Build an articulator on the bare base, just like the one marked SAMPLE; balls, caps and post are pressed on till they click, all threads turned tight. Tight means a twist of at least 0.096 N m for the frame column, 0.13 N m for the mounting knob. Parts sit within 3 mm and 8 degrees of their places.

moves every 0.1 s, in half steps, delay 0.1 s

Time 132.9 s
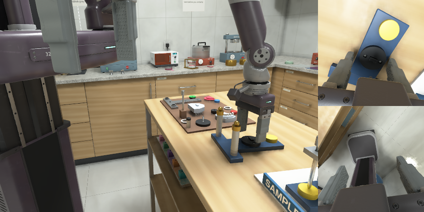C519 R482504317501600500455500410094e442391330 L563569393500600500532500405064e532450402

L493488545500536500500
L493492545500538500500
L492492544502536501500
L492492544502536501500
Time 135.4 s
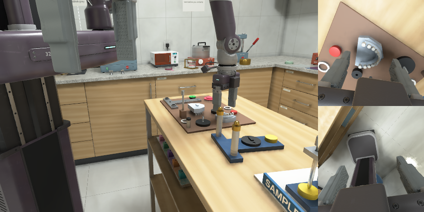C519 R482504317501600500455500410094e442391330 L558565437500600500418500443076e531443433

L498540504500502500500
L498546504
L497538501
L496522500
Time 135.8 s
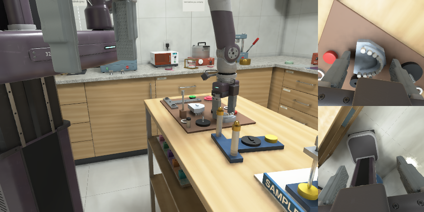C519 R482504317501600500455500410094e442391330 L558575438500600500418500443076e533452434

hold
hold
hold
hold
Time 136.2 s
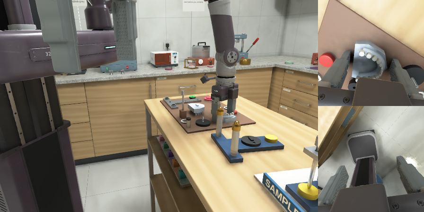C519 R482504317501600500455500410094e442391330 L557576438500600500418500443076e533453434

L500498500500500500460
L498498499500500500460
L498498499500500500460
L496498498500500500490
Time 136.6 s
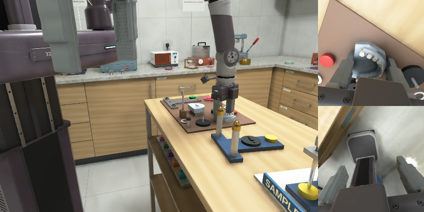C519 R482504317501600500455500410094e442391330 L558576438500600500418500443059e533453434

L498498499500500500490
L498498499500500500490
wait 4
L497476497500496500500
L499456493500490500500
